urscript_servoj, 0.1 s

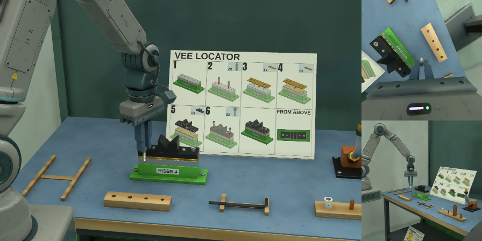R joints 43 22 9 120 -6 39 -88, 404 -244 132, -1 0 -100, -85 53 0, 12. Torso joints 537. Base. Camera -792 -426 716, 92 7 -40, 7 -100 -1
servoj([0.7536, 0.3817, 0.1618, 2.0922, -0.1014, 0.6789, -1.5352])
rq_move(227)
set_torso([0.537])
set_base([0.000, 0.000, 0.0000])

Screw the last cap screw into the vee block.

servoj([0.8070, 0.4136, 0.2670, 2.0356, -0.1700, 0.7153, -1.8799])
rq_move(255)
set_base([0.000, 0.000, -0.0004])
